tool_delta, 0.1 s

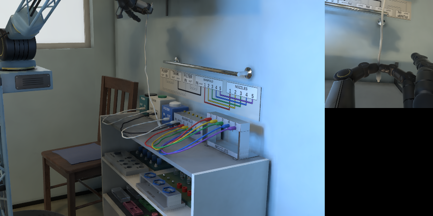R -67 -70 1919, 77 43 47, -53 4 85, 0, tips 0 -12 159, 30 95 176, 0 8 161, -30 94 176. Camera 491, 0 21 98, 100 0 0

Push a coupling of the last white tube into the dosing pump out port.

R492500497501499501500t500520485i500500500m500470476r500500500
